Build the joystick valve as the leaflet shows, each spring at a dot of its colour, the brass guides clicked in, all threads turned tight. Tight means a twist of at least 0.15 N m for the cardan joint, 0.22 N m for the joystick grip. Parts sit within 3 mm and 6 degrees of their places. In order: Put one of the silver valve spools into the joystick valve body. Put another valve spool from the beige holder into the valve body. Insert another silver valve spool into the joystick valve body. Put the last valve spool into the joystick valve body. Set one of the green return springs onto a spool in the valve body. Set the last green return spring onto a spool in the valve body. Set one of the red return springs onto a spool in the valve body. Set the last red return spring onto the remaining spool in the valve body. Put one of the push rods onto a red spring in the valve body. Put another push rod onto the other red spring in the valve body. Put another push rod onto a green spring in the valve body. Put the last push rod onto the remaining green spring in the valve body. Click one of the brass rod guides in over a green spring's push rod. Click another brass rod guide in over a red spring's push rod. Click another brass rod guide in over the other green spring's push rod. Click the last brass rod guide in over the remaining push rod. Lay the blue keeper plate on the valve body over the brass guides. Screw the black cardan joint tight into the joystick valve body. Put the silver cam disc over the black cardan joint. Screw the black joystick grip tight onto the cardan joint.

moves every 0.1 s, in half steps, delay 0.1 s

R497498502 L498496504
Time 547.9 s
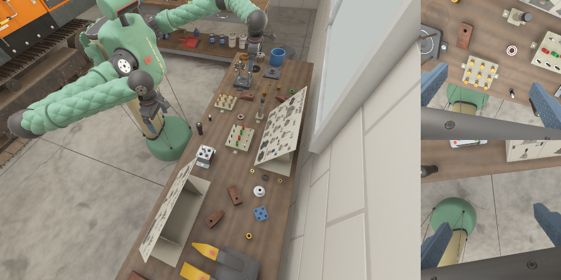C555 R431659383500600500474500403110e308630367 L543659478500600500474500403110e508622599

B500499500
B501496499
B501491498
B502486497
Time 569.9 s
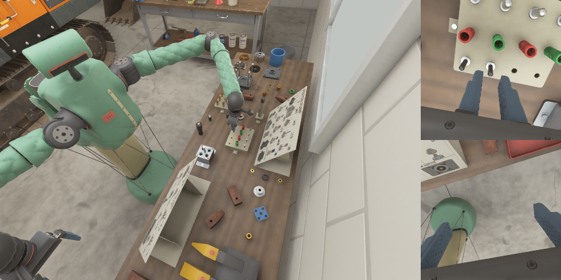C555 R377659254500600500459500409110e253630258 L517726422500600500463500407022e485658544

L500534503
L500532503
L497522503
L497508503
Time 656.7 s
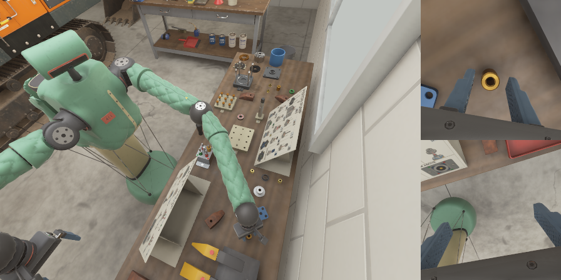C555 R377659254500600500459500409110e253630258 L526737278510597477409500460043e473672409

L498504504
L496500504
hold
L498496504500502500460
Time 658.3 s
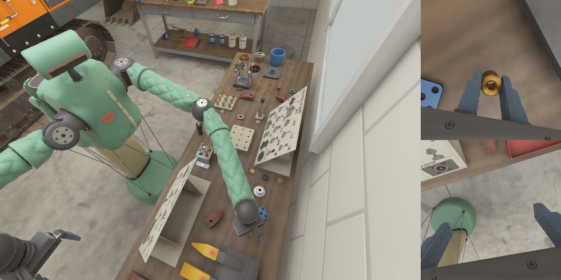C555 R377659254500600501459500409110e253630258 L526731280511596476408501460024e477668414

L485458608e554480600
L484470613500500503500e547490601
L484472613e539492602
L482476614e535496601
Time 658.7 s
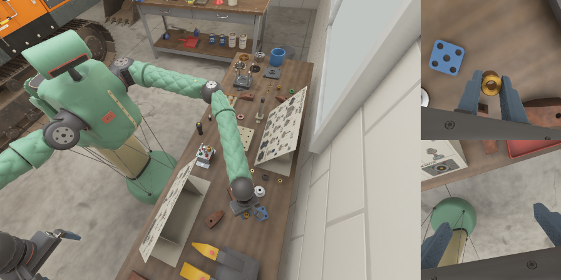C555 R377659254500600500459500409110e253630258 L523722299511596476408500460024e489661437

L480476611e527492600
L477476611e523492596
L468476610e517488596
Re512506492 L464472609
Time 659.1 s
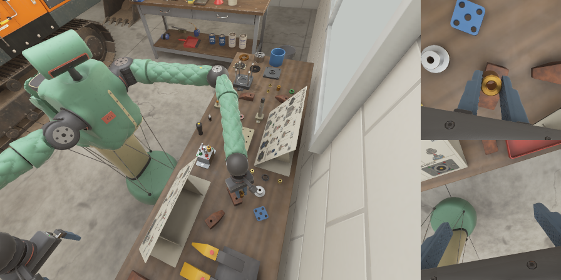C555 R377659254500600501459500409110e253631258 L519718321511596476408500460024e496658461

L456474608
L453470603
L445476602
L442476597
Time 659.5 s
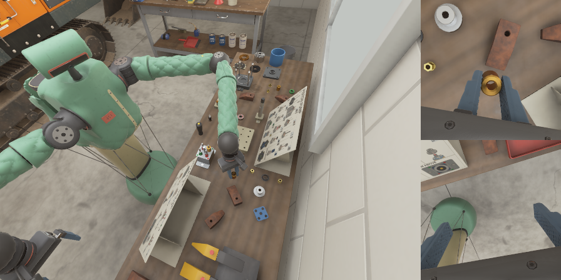C555 R377659254500600501459500409110e253631258 L511713343511596475408500460024e498653483

L435476592
L431476590e494494573
L425476587e491488570
L423474584e490486569
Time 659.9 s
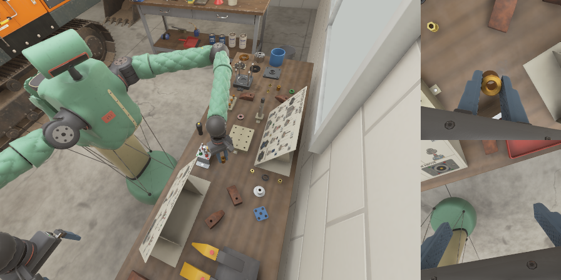C555 R377659254500600501459500409110e253631257 L498708361511596476408500460024e497652502

L420476584e487490560
L423476582e486490559
L423484582
L432492573
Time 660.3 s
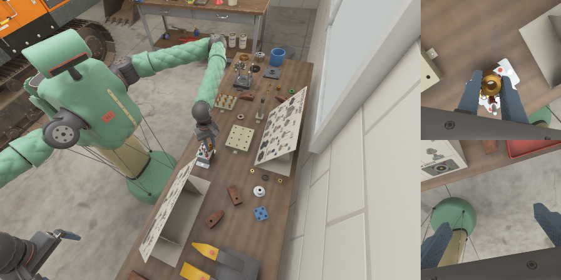C555 R377659254500600500459500409110e253631257 L483704378511596476408500460024e494649517

L451516553
L472536531
L488530511
L497510503
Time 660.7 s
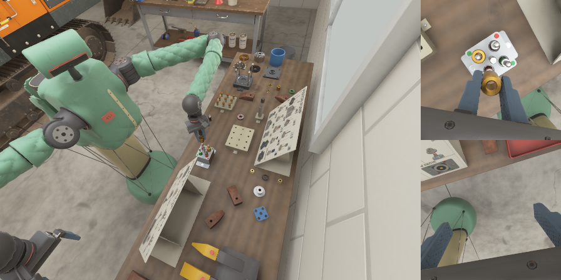C555 R377659254500600500459500409110e253631257 L472707389510596476408500460024e492651526

hold
hold
L499500501
L500506500
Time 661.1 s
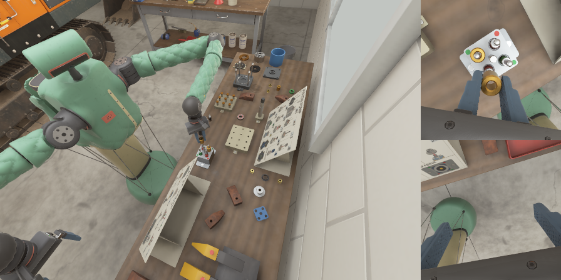C555 R377659254500600501459500409110e253631257 L472709389510597476408500460024e492651526

L500520500
L500532500e505514493
L500540503
L500540503
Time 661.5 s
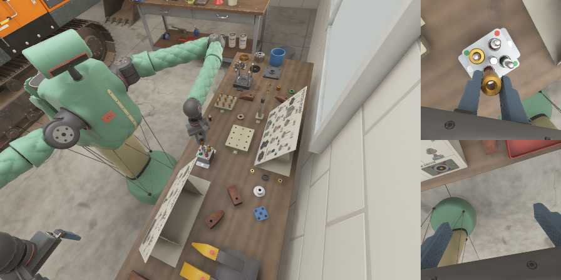C555 R377659254500600500459500409110e254631257 L472713389510597476408500460024e492653525

L498540504
L497536503
L497530503
L499522501
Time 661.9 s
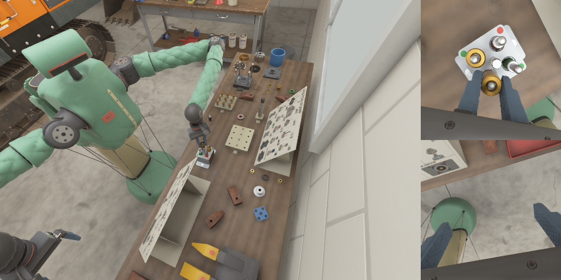C555 R377659254500600500459500409110e253631257 L472721389510597476408500460024e492658525

L500518503
L500518503
L498518504
L500524503e503510492
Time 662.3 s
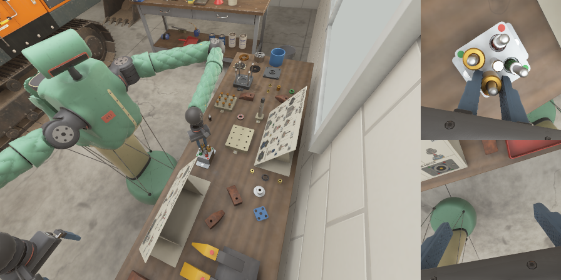C555 R377659254500600500459500409110e253631257 L472725389510596476408500460024e492660525

L500526503
hold
hold
hold
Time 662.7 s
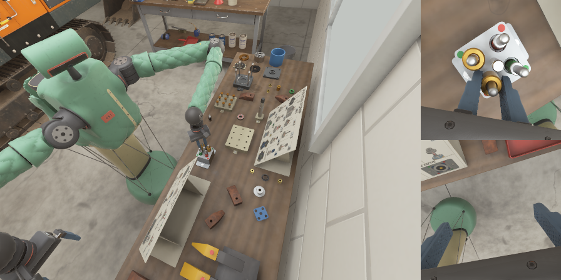C555 R377659254500600500459500409110e254631257 L472725389511596475408500460024e492660525

L498508504
L498496504
L498494504
hold
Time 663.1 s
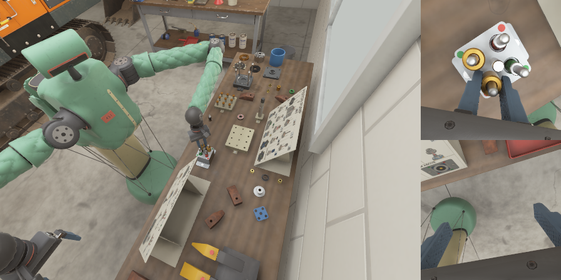C555 R377659254500600501459500409110e254631257 L472725389510596475408500460024e492660525

hold
hold
L500494503500500500512
hold
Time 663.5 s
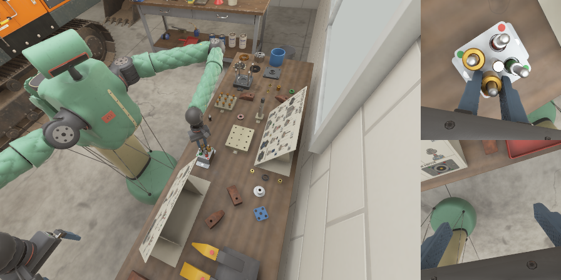C555 R377659254500600500459500409110e253631257 L472725389510596476408500460024e492660525

hold
hold
L497496503
L499486501
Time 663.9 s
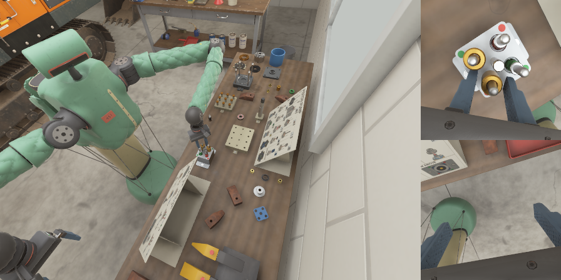C555 R377659254500600500459500409110e253631257 L472725389510596476408500460036e492660525

L500472503
L500458503
L498452504
L507440510500498500500e497468500
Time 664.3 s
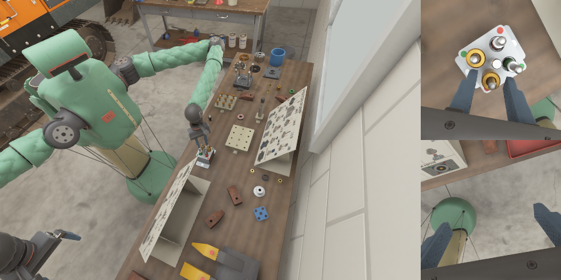C555 R377659254500600500459500409110e253631257 L472720389510596476408500460036e492657525

L519434523503494500500
L545446549503488500500
L568474571503484503507
L581498586503480503500e471502575
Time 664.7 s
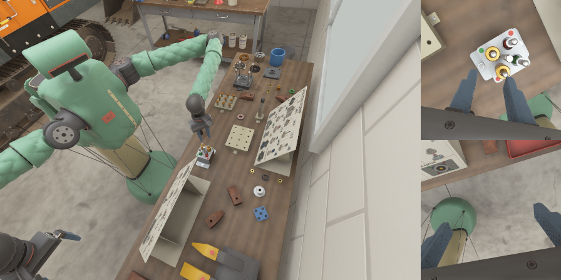C555 R377659254500600501459500409110e254631257 L478708395511597478411500455036e490651530

L587506589504478502500
L584510586504478502500
L583510584506478503500
L581510586504478502500e472508550
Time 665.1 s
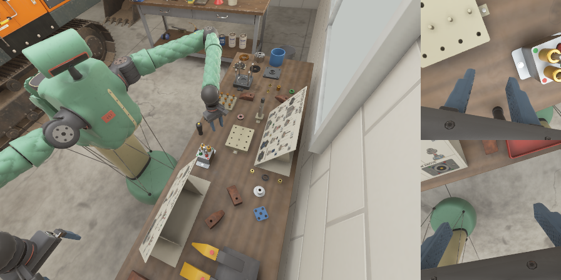C555 R377659254500600500459500409110e253631257 L496710412512598482418499442043e483652547

L583510587504478502500e472508550
L584510589503478503500e472510547
L583508587503478503500e476508539
L585508587504478502500e479508533
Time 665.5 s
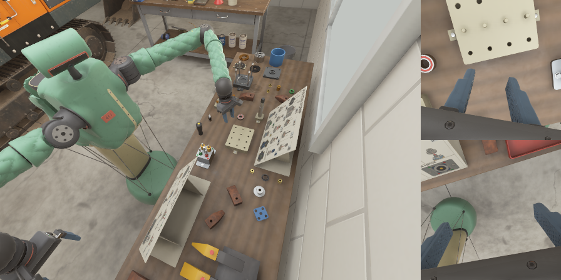C555 R377659254500600500459500409110e253631257 L513712429512598486428499430043e477654559

L584508586504478502500e483506523
L583510587504478504500e485508522
L581510586503480503500e486504518
L583510587503478503500
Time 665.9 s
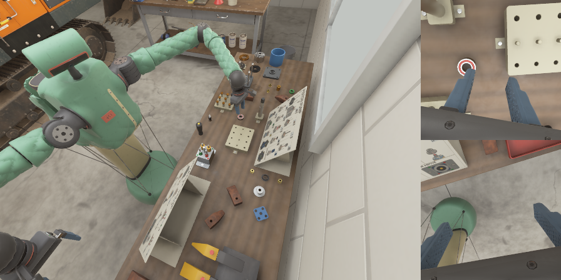C555 R377659254500600501459500409110e253631257 L530715447511599491440499420043e472655566

L581508586503478503500
L583508587503478503500
L581510586503480503500e501504499
L583508584503478503500e503502497
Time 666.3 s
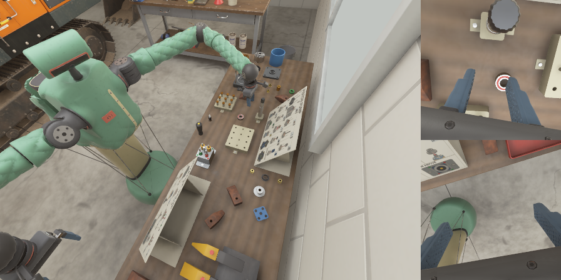C555 R377659254500600500459500409110e254632257 L547717464510599494453499412043e469657570

L584508586503478503500e507502490
L580510584503478503500e510506488
L581510586503478503500e514508482
L580506581501480504500e517500477
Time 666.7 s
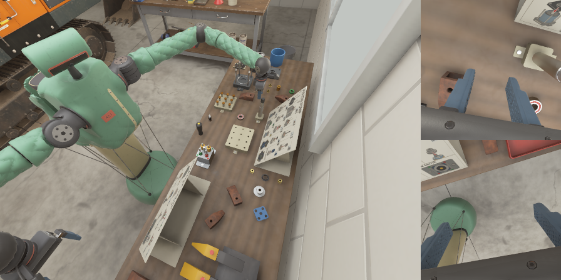C555 R377659254500600500459500409110e253631257 L563719480508600497465500406043e468657571

Re512506495 L583510584501480504500
L581506583503478503500
L581506583503478503500
L580510584501478504500
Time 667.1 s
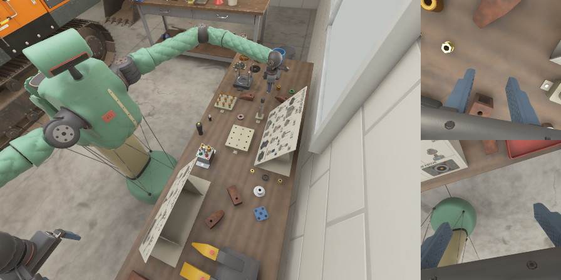C555 R377658254500600500459500409110e253630258 L580721496504600499480500402043e471656567

L581510583500478503500
L579514580501480501500
L575520575501480501500
L550536552501486501500
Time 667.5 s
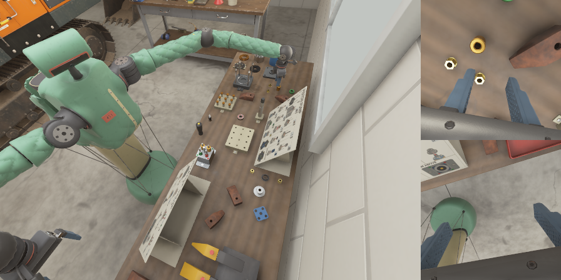C555 R377659254500600500459500409110e253631258 L598725515501600499496499400043e477659558

L527544527501492501500
L509534510e519516464
L501510501
hold
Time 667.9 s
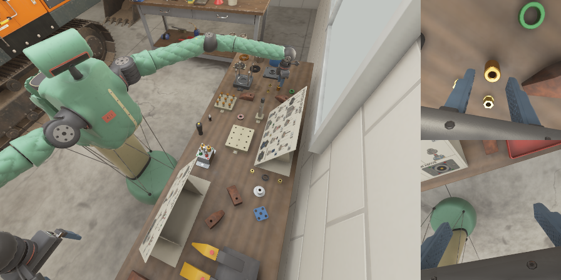C555 R377659254500600500459500409110e253630258 L604732521500600500502500400043e482663551

hold
hold
hold
L499498499
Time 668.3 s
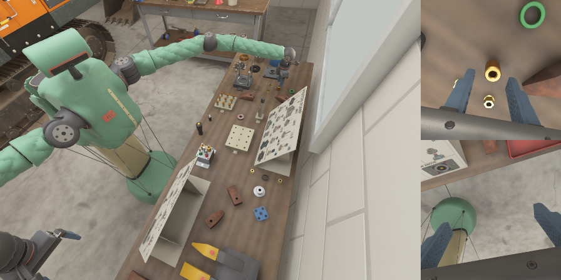C555 R377659254500600500459500409110e253630258 L604732521500600500502500400043e481663551

L497498497
hold
L497496500
hold
hold
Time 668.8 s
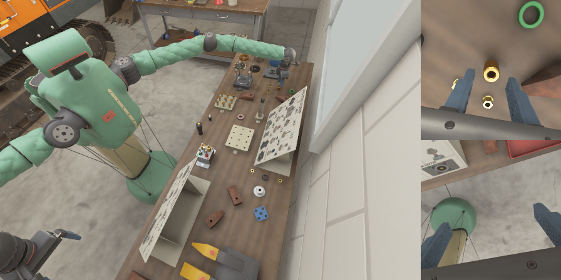C555 R377659254500600500459500409110e253630258 L604732520500600500502500400043e482663551

L497512500
L496526501
L496534501
L497532500
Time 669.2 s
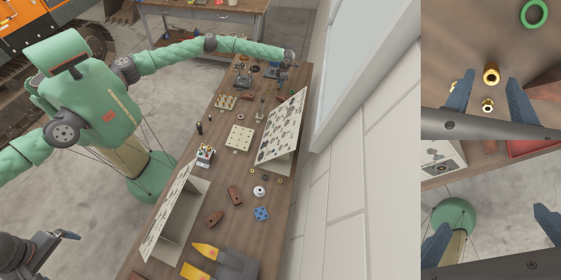C555 R377659254500600500459500409110e253630258 L604736520500600500502500400043e482664551

L497526500
L497518500
hold
hold
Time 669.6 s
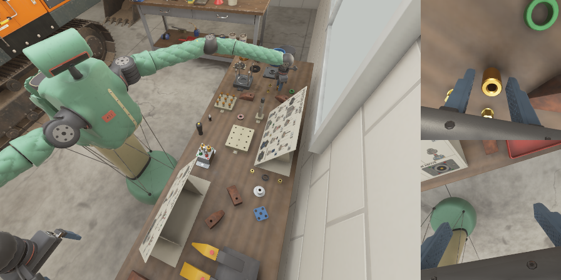C555 R377659254500600500459500409110e253630258 L604742520500600500502500400043e482667550

hold
L499496501499500499460
L499496501500500500460
L497498503500500500460
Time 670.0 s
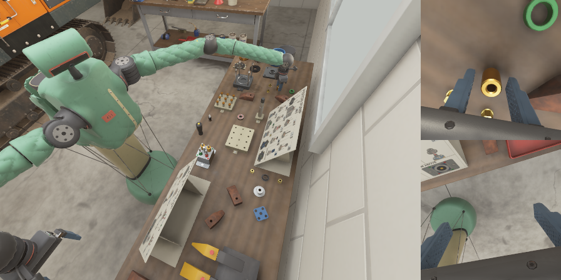C555 R377659254500600500459500409110e253630258 L604741520500600500502500400043e482667550

L497498500
hold
L497496500500500500470
hold
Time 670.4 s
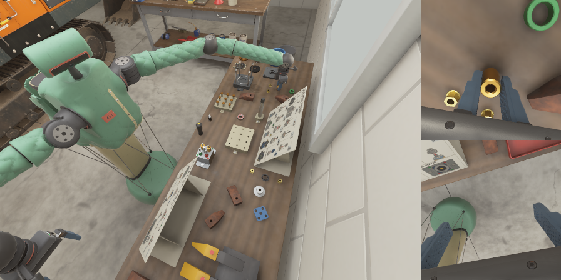C555 R377659254500600500459500409110e253630258 L604742521500600500502500400024e482667550

hold
L497486500
L497470500
L496446498e505480490
L490424493e502472496
L474414478500498500500e497466511
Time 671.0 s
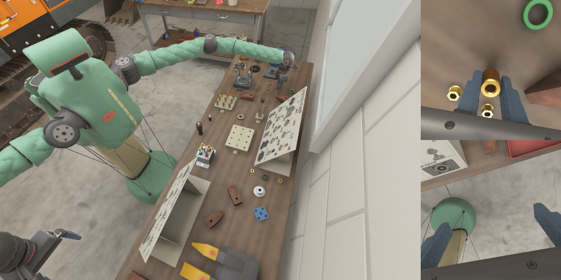C555 R377659254500600500459500409110e253630258 L604737520500600500502500400024e481665551

L454418456500496500500e485468522
L435434435500494500500e485478528
L423456422500494500500e482486528
L416474414499494501500e483490523
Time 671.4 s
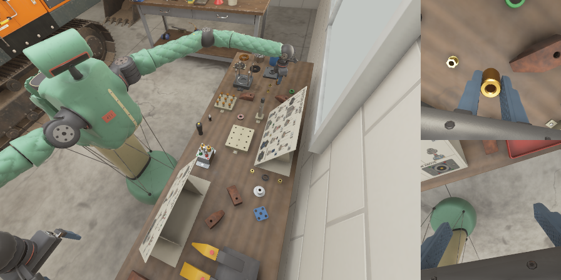C555 R377659254500600500459500409110e253630258 L596721512501600500504500400024e477658558

L415482413499494501500
L416480414499492501500
L413480411499492501500
L413482414499494501500e501492499
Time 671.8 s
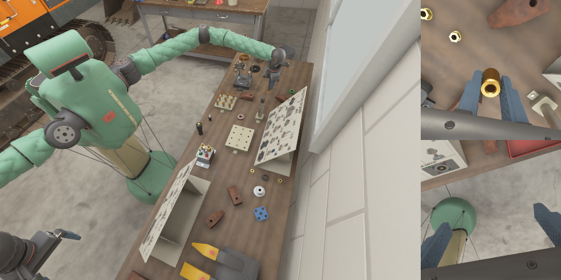C555 R377659254500600500459500409110e253631257 L579717495501600500509500400024e473656565

L413484414500494503500
L413482414500492503500
L415484413499492501500
L415482413500494500500e512496484
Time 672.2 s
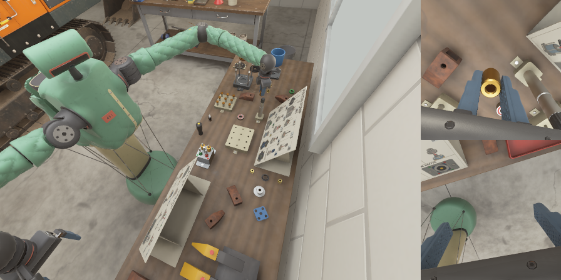C555 R377659254500600500459500409110e253631257 L562714477500600500514500401024e472655566

L413482411500494500500e515488478
L413480411499494501500
L413484414499492501500
L415482413499492501500
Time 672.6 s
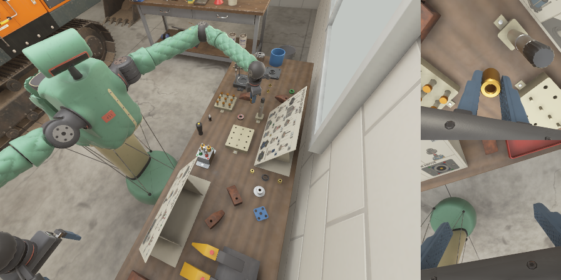C555 R377659254500600500459500409110e253631258 L545711460501600500519500402024e473653564

L415482413499492501500e526490460
L416482417499494501500e526484457
L416482417500494500500
L414480416500494500500
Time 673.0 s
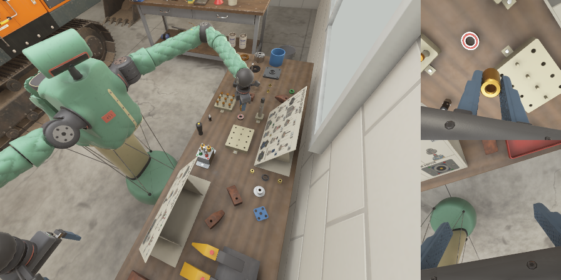C555 R377659254500600500459500409110e253631257 L530708444500600500524500403024e477651558

L416480417499494501500
L417482419499492501500e533486435
L414482416500492500500e534482428
L416480414500494500500e534484425
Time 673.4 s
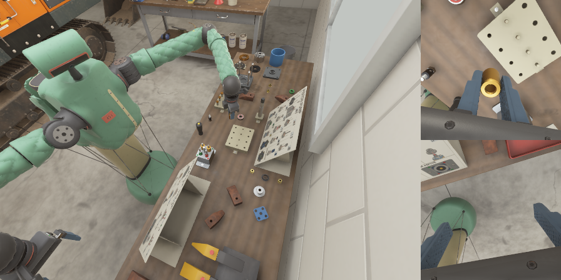C555 R377659254500600500459500409110e253631257 L513704426500600500528500404024e483649548

L414482416499494501500e533488418
L417482419499494501500e530484418
L414482416499492501500
L416482417500492500500
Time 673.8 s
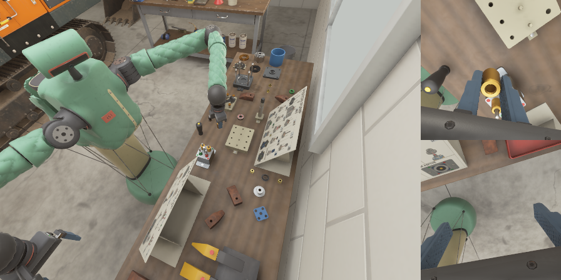C555 R377659254500600500459500409110e253631258 L494701406500600500533500406024e489644533

L416480417500494500500
L419492420500494500500e523488400
L421512423499494501500e520496400
L440536444
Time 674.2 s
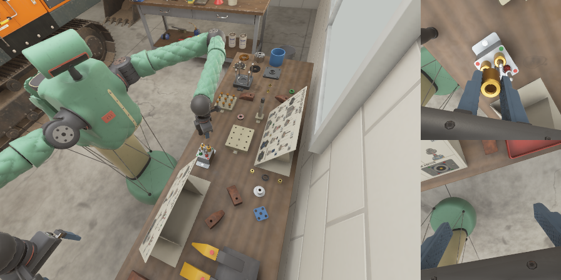C555 R377659254500600500459500409110e253631258 L477698389500600501538500407024e494641514

L466552469497498500500
L486550491
L496526501500498500500
hold
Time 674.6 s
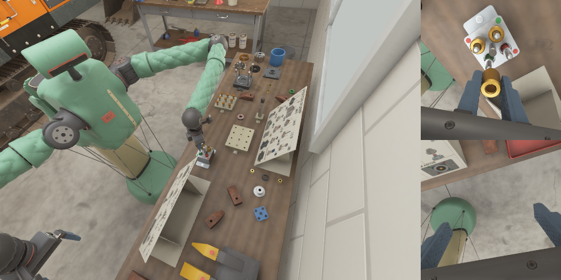C555 R377659254500600500459500409110e253630257 L469708380500600500540500408024e496645504

hold
hold
hold
hold
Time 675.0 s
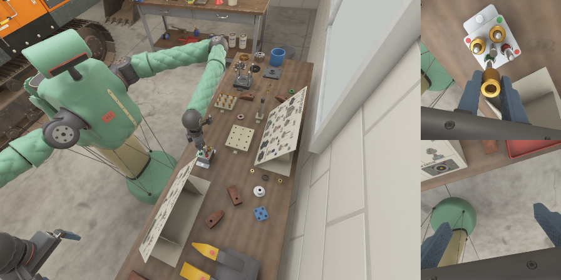C555 R377659254500600500459500409110e253630258 L468708380500600500540500408024e496645503

L501498507
hold
hold
hold
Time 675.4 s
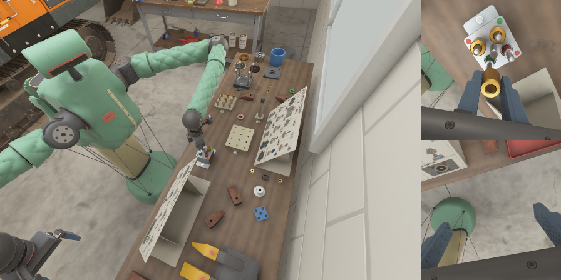C555 R377659254500600500459500409110e253630257 L469709381500600500540500408024e496645504

hold
L497500503
L497506506
L497520506
L498532504
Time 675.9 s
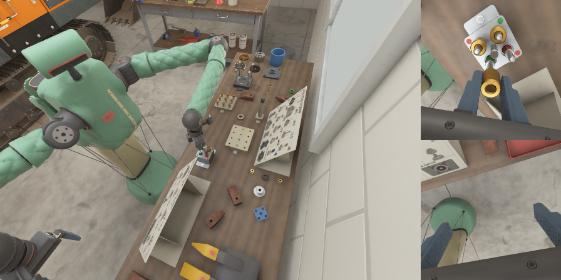C555 R377659254500600500459500409110e253630258 L468709381500600500540500408024e496646504

L498540504
L498540504e503522492
L499538501499500499500e503520492
L499536501e503520492
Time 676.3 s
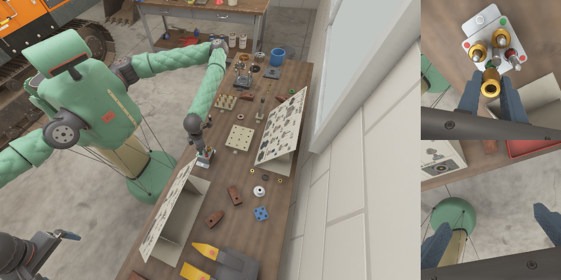C555 R377659254500600500459500409110e253630258 L468717381500600500540500408024e496650504

L497530503
L498522504
L500518503
L500518503
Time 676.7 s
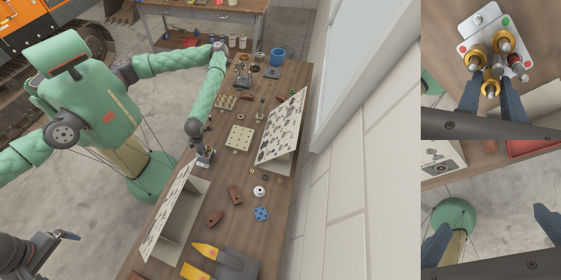C555 R377659254500600500459500409110e253631258 L468724381501600500540500408024e497653503

L500524503
L500530503
L499530501
hold
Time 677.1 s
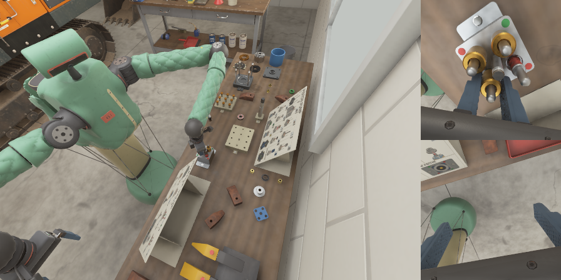C555 R377659254500600500459500409110e254631257 L469725381501600500540500408025e497654503

hold
hold
L496504504
L496496504
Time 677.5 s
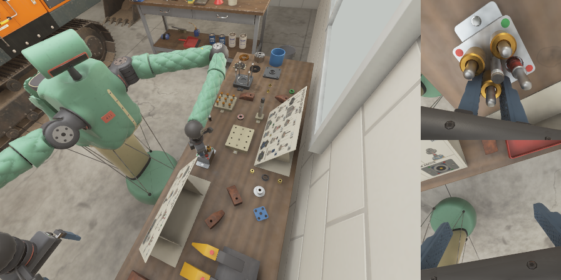C555 R377659254500600500459500409110e254631257 L469727381502600500540499409023e497654503

L496494504
hold
hold
hold
